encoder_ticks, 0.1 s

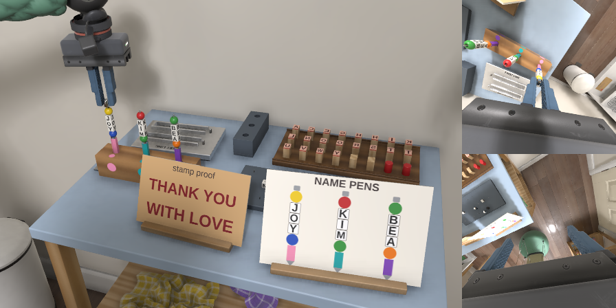R joints 121 50 -96 103 -67 102 -125, 718 -254 328, 0 0 -100, 0 -100 0, 110. L joints 129 65 -122 106 -74 89 64, 713 455 169, 0 0 -100, -47 88 0, 12. Torso joints 485. Camera 154 -184 553, 71 46 -54, 52 -85 -3
3420,2613,951,3219,1284,3207,620,110,3514,2792,657,3257,1201,3063,2780,12,485

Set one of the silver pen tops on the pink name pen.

3420,2613,951,3219,1284,3207,620,110,3511,2795,656,3262,1194,3057,2789,0,485
